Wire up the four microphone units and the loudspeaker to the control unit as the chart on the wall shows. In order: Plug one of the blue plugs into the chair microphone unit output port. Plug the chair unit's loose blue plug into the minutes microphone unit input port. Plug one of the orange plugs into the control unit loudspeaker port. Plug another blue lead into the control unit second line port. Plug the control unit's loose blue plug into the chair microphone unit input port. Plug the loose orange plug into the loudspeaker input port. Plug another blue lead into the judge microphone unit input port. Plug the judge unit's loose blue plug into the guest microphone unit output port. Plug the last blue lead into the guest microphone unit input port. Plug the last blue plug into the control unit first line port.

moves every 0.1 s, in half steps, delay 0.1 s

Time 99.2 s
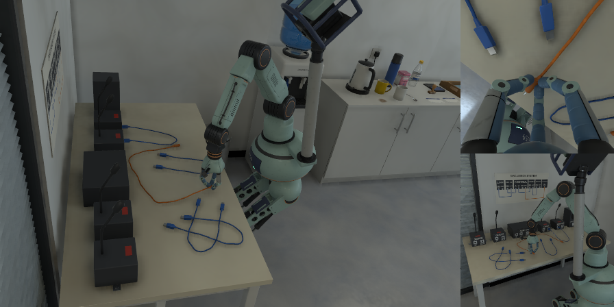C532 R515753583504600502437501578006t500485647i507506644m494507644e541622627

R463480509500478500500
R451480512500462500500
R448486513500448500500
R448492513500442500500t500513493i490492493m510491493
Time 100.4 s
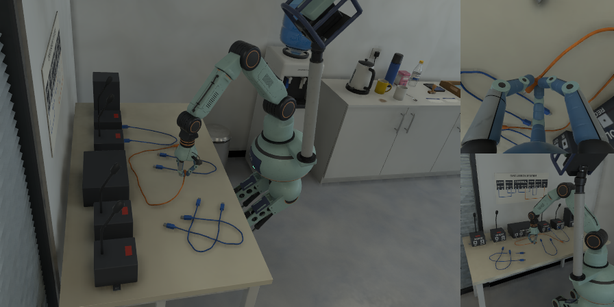C532 R485748591500600503402501483006t500486647i507506644m495507644e531625633

R451502516500442500500
R449502517498440501500
R449502519498440501500
R449504519501442502500
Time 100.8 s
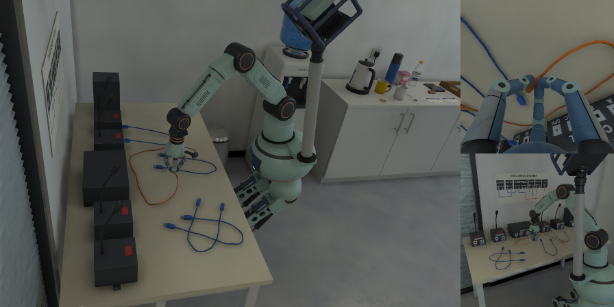C532 R472749596499600502423500437006t500486647i507506644m495507644e527628634

R449502517501442502500
R449502517500440500500
R448504515500442500500
R448504515500442500500
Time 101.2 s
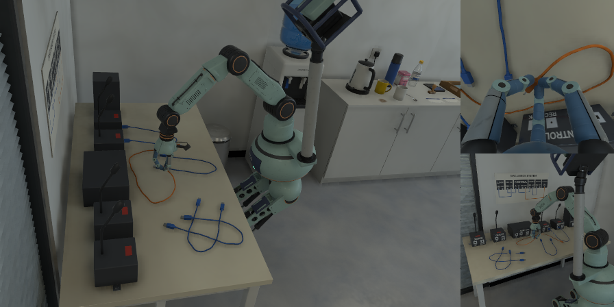C532 R461749600498600501458500409006t500486647i507506644m495507644e521633636

R448504515500440500500
R446504514501442502500
R445504512501442502500
R446506509500442500500
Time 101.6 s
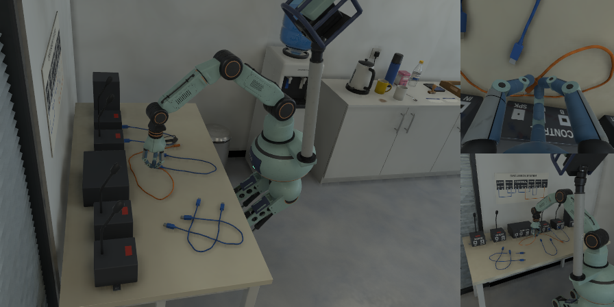C532 R449750603498600501501501400006t500486647i507506644m495507644e516639637

R445506506500444500500
R448506501500460500500
R455506496498478501500
R472504496t500513493i490492493m510490492
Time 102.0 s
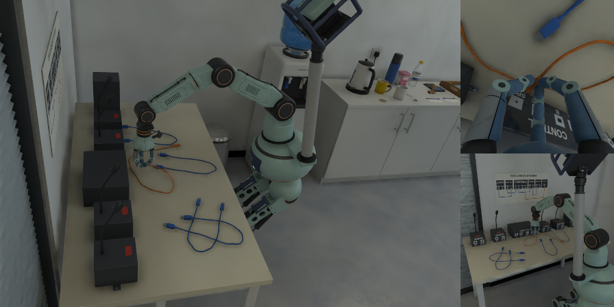C532 R438751604499600500534500406006t500486647i507506644m495507644e509648637

R487500498501498502500t500511494i493494495m508491494
hold
hold
Rm508492494
hold
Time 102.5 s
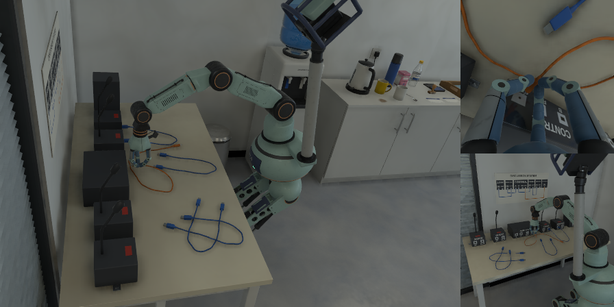C532 R434752603498600500538500408006t500486647i507506644m494507644e507652637

hold
R492500500501496496500
R485500500502494493500
R487502500
hold
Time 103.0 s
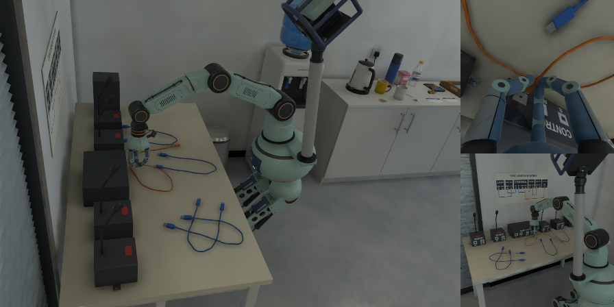C532 R433752603500600500540500408006t500486647i507506644m494507644e506655636

hold
hold
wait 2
R498498501501498502500
R494500500
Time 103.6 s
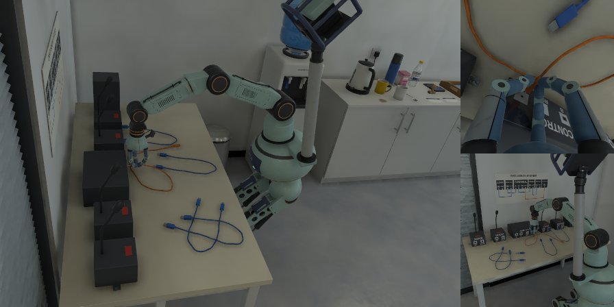C532 R432752603501600500540500408006t500486647i507506644m494507644e506656636

R493500498
R493500498
R493500498497500505500t500512494i492493494m508491493
R491500498496500509500t500514493i490492493m509490492
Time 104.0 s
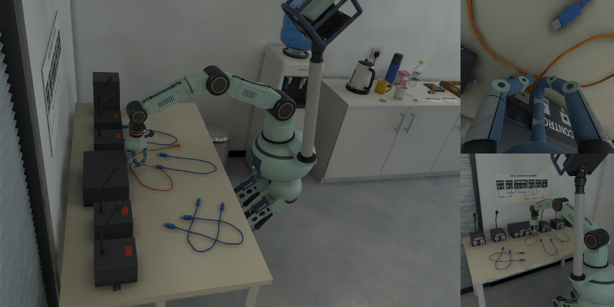C532 R431752603500600501541501409006t500486647i507506644m495507644e505657636

R493498498496500514500t500515492i488491491m511488491
R493496498494502516500t500516492i487491491
R495498497495502518500
R493498498495500518500
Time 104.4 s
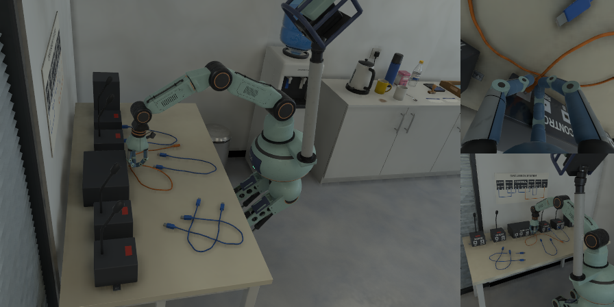C532 R430752603491600498541502409005t500486647i507506644m496507644e508651637

R493498496496500516500m511489491
R493498498496500509500
hold
hold
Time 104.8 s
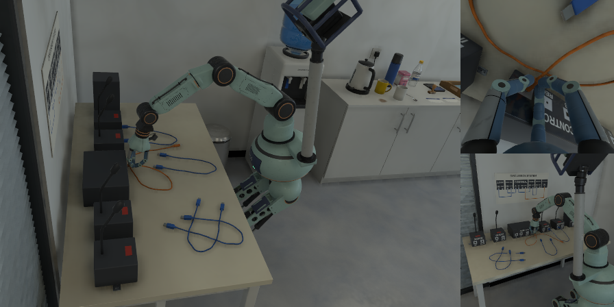C532 R429752603481598495541503409005t500486647i507506644m496507644e510647638

hold
R498498499t500508496i493495496m506494496
R498500501500500500500t500499500i499500500m501500500
Rt500498500i502501500m498501500
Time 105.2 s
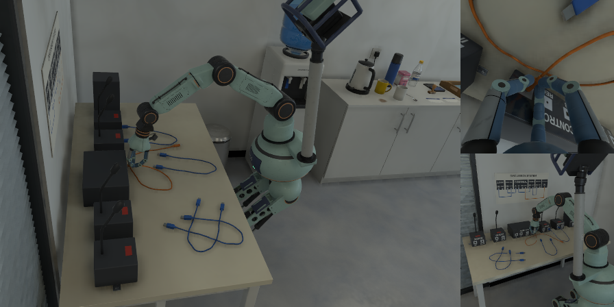C532 R429752603480598495541503409006t500486647i507506644m496507644e510646638

R500500500t500496500i503502500m496502500
Rt500494499i506502500m492503500
R502500499499500502500t500495500i508503502m489503502
R502500501497502511500t500498500i509503502m487503502
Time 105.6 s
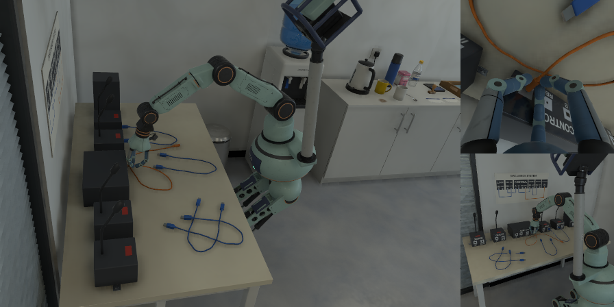C532 R430752603480598495541503409015t500480646i512509644m493510644e510646638

R504500501494502521500i505501502m487502503
R509500502491502526500m488500502
R511502503493502525500i502500501m495499501
R508502500496502516500m501499500
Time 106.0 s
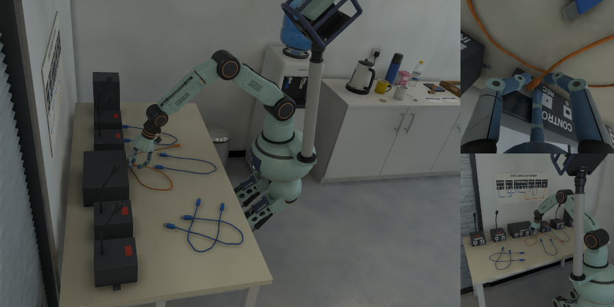C532 R430752603467594491539505408027t500479647i517511646m480511647e514640639

R504500499m504499500
hold
Ri499500500
hold
hold
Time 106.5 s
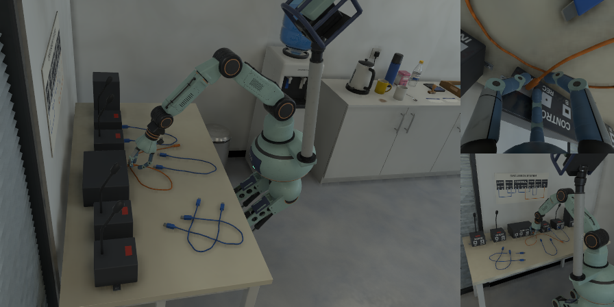C532 R431752603461591489538506408026t500479647i518511647m482510647e515638639

R498504499
R495508497t500505500i496497500m505498500
R496506499i496497500
Rt500505500i496497500m505497500
R500500500498500501500t500505500i495497500m505497500
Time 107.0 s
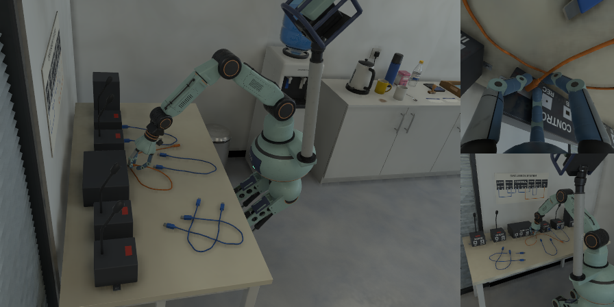C532 R430753603461591489538506408019t500483647i515509647m485509647e515639639

Rt500501500i495497500m501499500
Rt500500499i494497499m500500499
Ri494496499
Ri494496499
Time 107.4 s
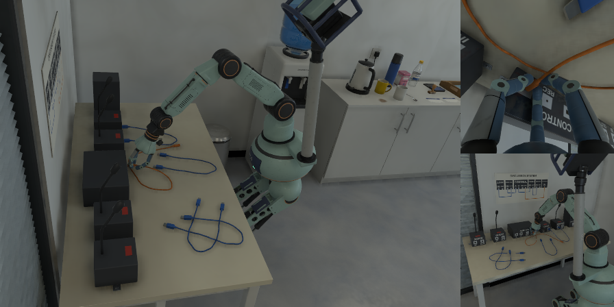C532 R431753603461591489538505408015t500484647i512507648m486508648e515639639

Rt500505498i494496496m506496497
Rt500513494i485491489m516490491
Rt500521489i477486481m525485483
Rt500523487i476485480m524485481
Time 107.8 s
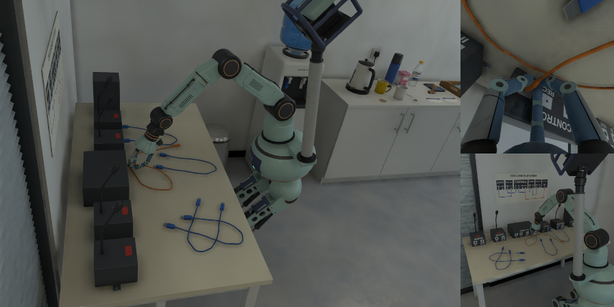C532 R431753603461591489538505408009t500484646i507505646m490507645e515639639

Rm522485483
hold
Rm520485484
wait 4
R498498501
R496498499
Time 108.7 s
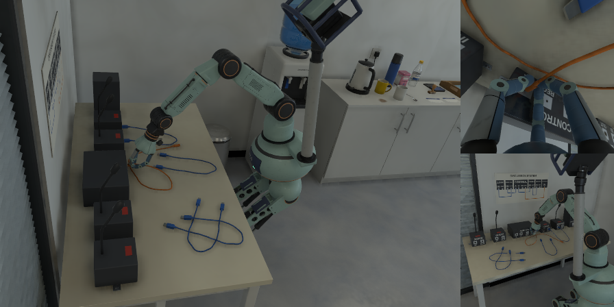C532 R430753603461591489538505408005t500485646i505505644m493507644e515639639

R493498498
R489498497
R484498494
R479498494
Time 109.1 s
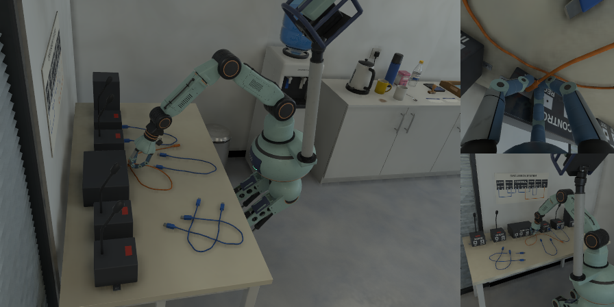C532 R430753603461592489538505408005t500485646i505505645m494507644e514639639

R477498494
R477498492
R479498494
hold
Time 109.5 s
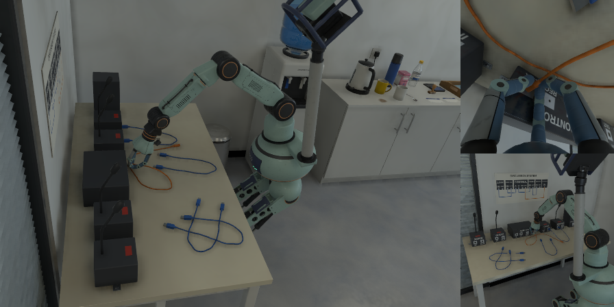C532 R428754602462592489538505408005t500486646i506505645m495508643e513641639

hold
R491498496498500501500t500520489i477485482m518485485
R498500499500500500500t500513493i485490489m511490491
R500500500t500499498i502499498m496499499
R500500500t500490501i515506502m485505503
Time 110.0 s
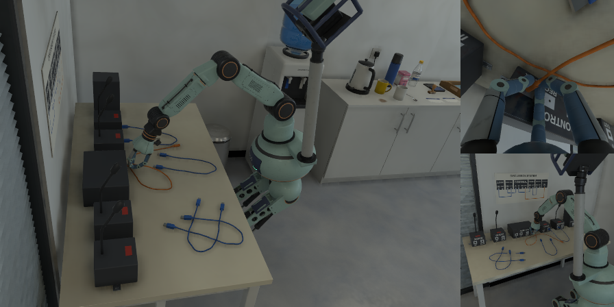C532 R429754602462592489538505407005t500486646i506506645m495508644e513641639

R501500502t500488501i517508502m483506503
R503500503t500489501i518508502m482505503
R504498501t500496501i507504501m490503502
R506494500m491501501
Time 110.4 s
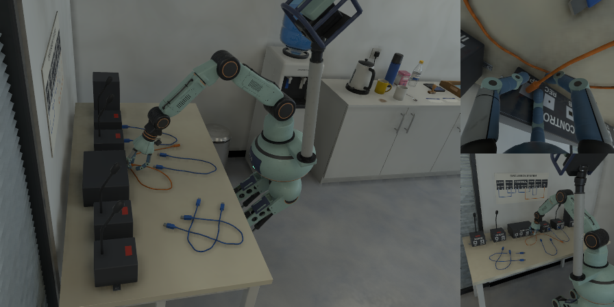C532 R429754603462592489538505408032t500474646i521512646m482513645e514640639

R509486502t500501500i498499500m492501502
R513476502
R520468505
R525464507m502500500
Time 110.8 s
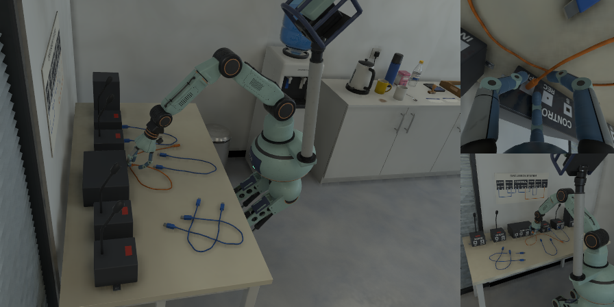C532 R431750603461592489538505408039t500474647i523513647m474514647e516637640

R537472512501504496500m504499499
R549482517502510491500
R562488521502516485500
R572488527505518480500
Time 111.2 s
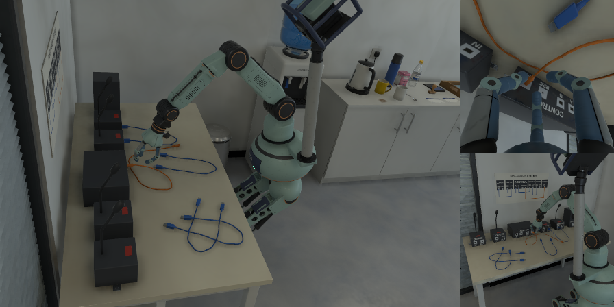C532 R439745606464593491535504406037t500474646i522513647m476513647e521629642

R574492533505520480500m501500500
R573502535504520478500
R557522531503518480500
R540542524501518483500
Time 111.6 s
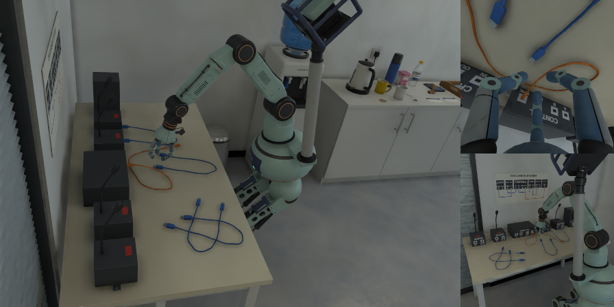C532 R456743613476597497521503402036t500474646i522513647m477513647e527623644

R523548516500514485500
R514542511501508489500
R507526504501504496500
R502510501
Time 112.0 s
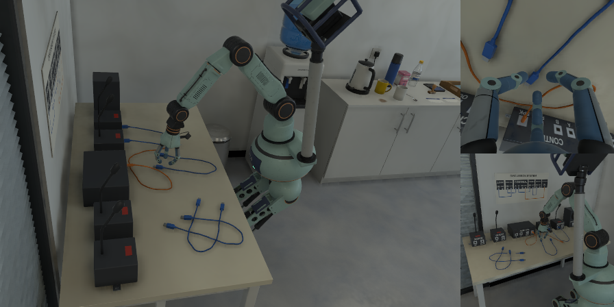C532 R462752617486599500512502401036t500474646i522513647m477513647e524626644

hold
R500502500
hold
hold
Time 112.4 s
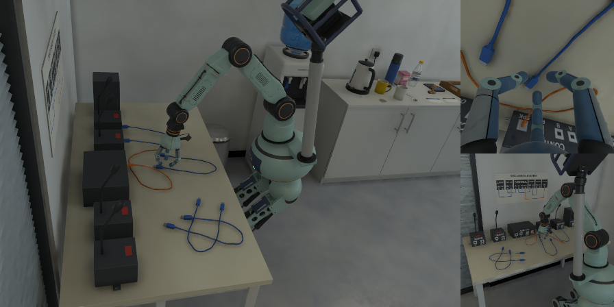C532 R462754617487599500511501401036t500474646i522513647m477513647e523627643

hold
R482508497501494498500t500502499i497498499m503498499
R467518493503490495500t500507498i491495497m509495497
R471526492t500502500i497498499m503498499
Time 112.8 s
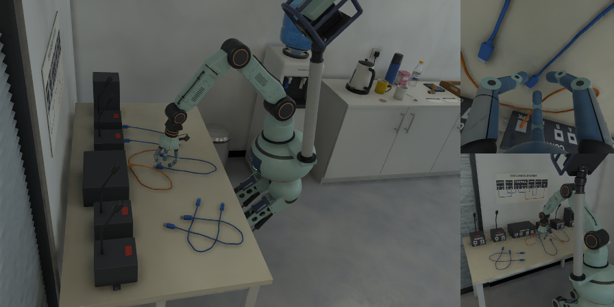C532 R460755616488599500514502401033t500475646i521512646m479512646e522628643

R484526494500496500500t500506498i493496497m507496497
R495518497t500502502i499499502m501500502
R500510500t500502501
R500506500500500500500t500501501i500500502m500500502
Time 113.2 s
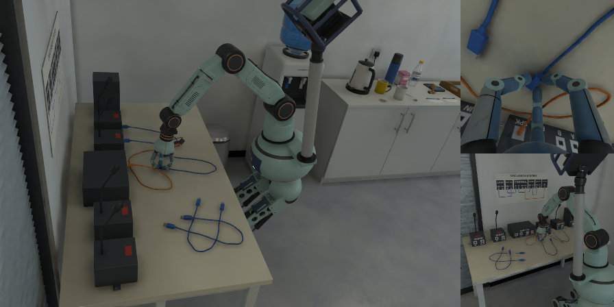C532 R457760615489599500516502401021t500480646i515509645m484509645e518633641

R500504500t500504500i497498500m503498500
Rt500505500i496498500m504497500
R498504501t500499500m504497500
Rt500503499i498499499m503498499
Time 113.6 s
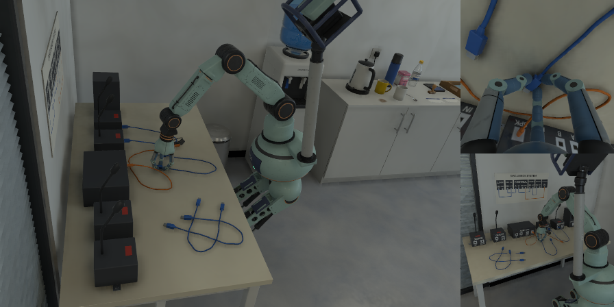C532 R457760615489599500516502401019t500482647i514508646m485509647e518634641

Rt500509496i491495495m509494494
Rt500516493i485491491m515491490
Rt500517492i483489489m517489488
Ri484489490m515489490
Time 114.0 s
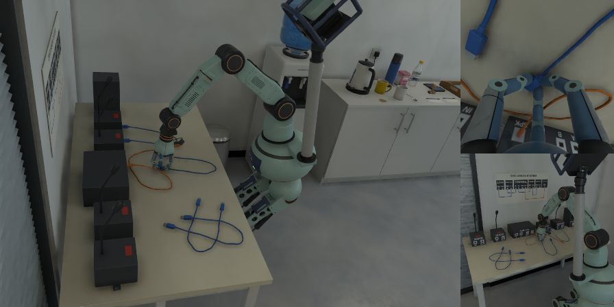C532 R457760616489599500516502401013t500483646i511508645m491508644e518634641

R500500500m512490492
R500496500
R500494500t500513494i489491493m509491494
R500488500t500511495i492492495m506493496
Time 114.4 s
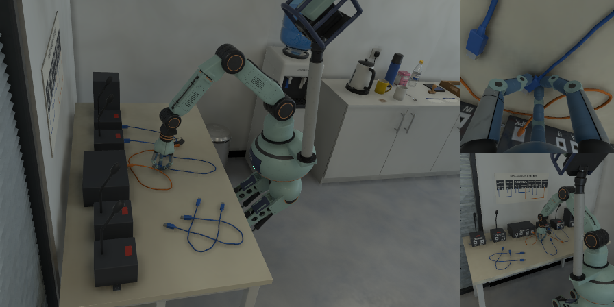C532 R457760616489599500516502401011t500483646i510508644m493508644e518634641

R500484500
R502478499
R502476499
R500478500
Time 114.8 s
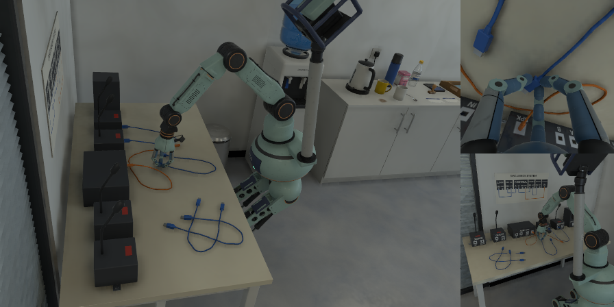C532 R457757616489599500516502401012t500482647i510508645m492508644e519632642

R500484500
hold
hold
hold
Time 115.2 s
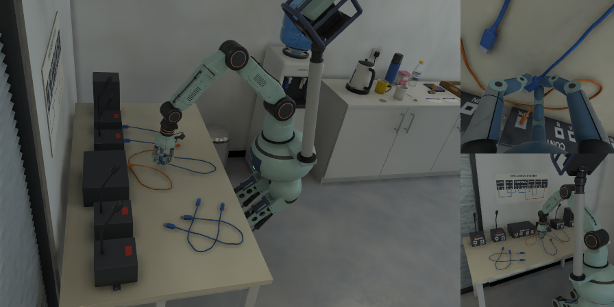C532 R457753616489599500516502401012t500482647i510508645m492508644e521630643

R499478496
R498454492500496500500
R498434486502492499500
R500422479502490499500
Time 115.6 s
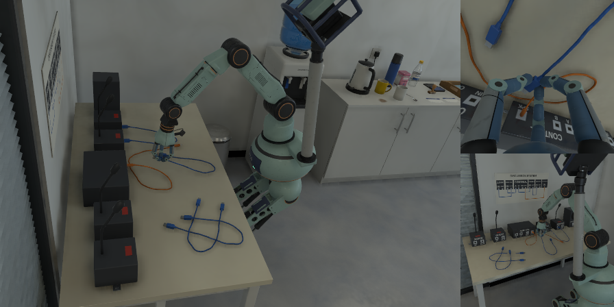C532 R457746614489599500518502402012t500482647i510508645m492508644e523628643

R503418466502488499500
R504422451503488497500t500512495i490492494m508492495
R509442431503488497500i491492495m507492496
R511472418502486499500t500513494i489491493m508491494
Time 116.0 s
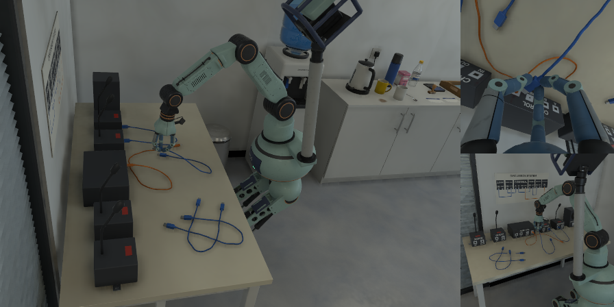C532 R457729605489599501527504404012t500482647i510508645m493508644e529622643

R510498407502486499500t500512494i491492494m507492495
R509520410502488499500t500512495
R500546421502486499500
R485566436502486501500t500513494i490491493m508492494
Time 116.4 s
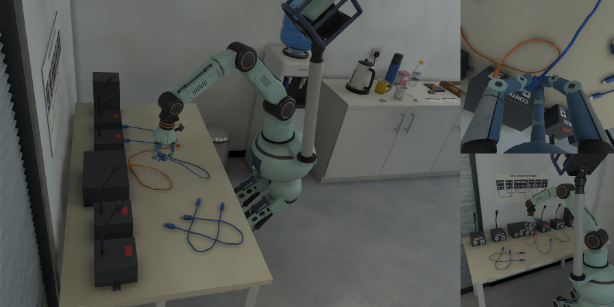C532 R459729588490599502535506407012t500482647i510508645m493508644e528627634

R470576455502488501500t500515493i488491492m510491493
R459578468500488500500t500516492i486490491m511490492
R452562479500488500500t500517492i485489490m512489491
R449548482501490502500
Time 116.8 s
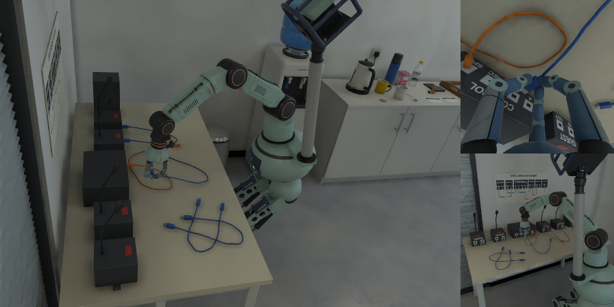C532 R452746576490599504546508411011t500482647i510508645m493508644e520643624

R452530485501494502500
R459518489
R476508495t500515493i489491492m510491493
R489502497t500512494i491492494m507492495
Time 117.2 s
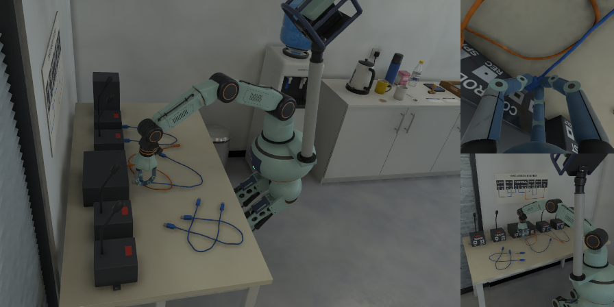C532 R443752573490599504549509413011t500482647i509508645m493508644e514657620

hold
hold
hold
R494498500500496500500
R487498498499494498500
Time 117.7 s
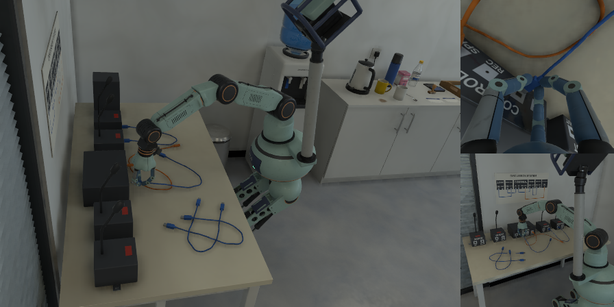C532 R442752573489599504549509413011t500482647i509508645m493508644e514659620

R485498498
R487498498
R491500496
R493500496
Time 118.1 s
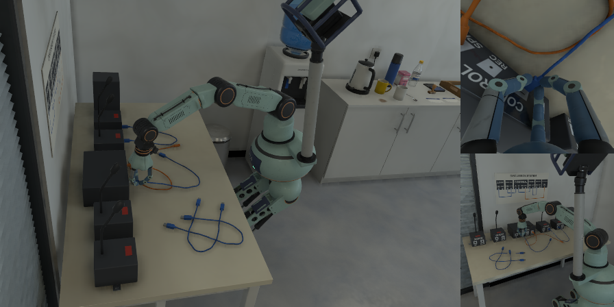C532 R439752573490599503551508415011t500482647i509508645m493508644e512663620

R493500498499500502500
R493500498498500507500t500514494i489491493m508491494
R493500498496500516500t500516493i487490492m510490493
R493500498493502525500t500517492i485489491m511489492
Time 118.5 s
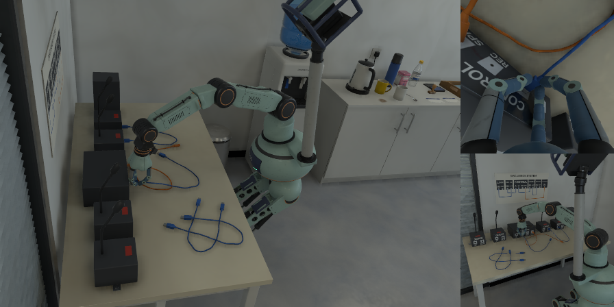C532 R438752572488599503552508415011t500482647i510508645m494508644e512662620

R496498499492502529500i485489490
R498496501492500531500m511489491
R496496501491500532500
R496496499491500528500
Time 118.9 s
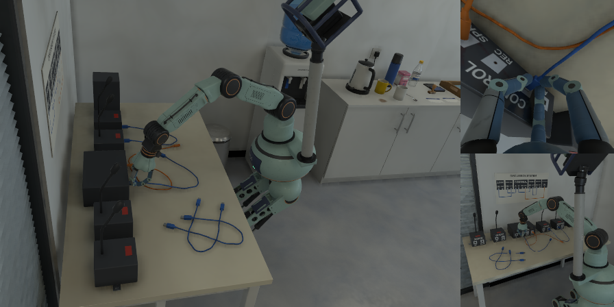C532 R437753572468595498549514414011t500483647i510508645m494508644e517651622

R495496497495498518500
hold
hold
hold
